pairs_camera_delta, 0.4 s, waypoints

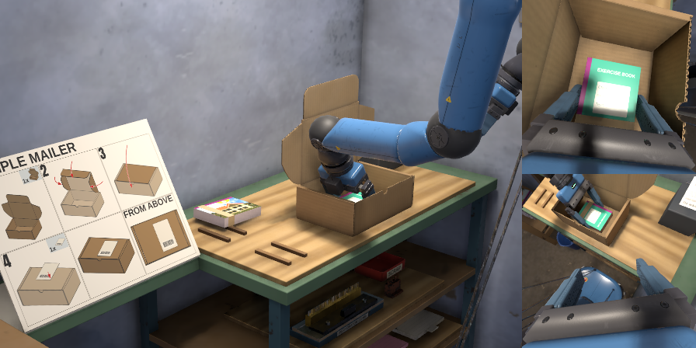R 465 -98 1934, -57 77 29, 3 -33 94, 94. L 212 67 1953, 33 69 65, 75 23 -62, 94. Base. Camera 1606, 0 -94 -34

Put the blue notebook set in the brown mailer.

R: position x=+0 y=+0 z=+0 | L: position x=-2 y=-78 z=-35 rotation rx=+1.0 ry=-1.5 rz=+1.2
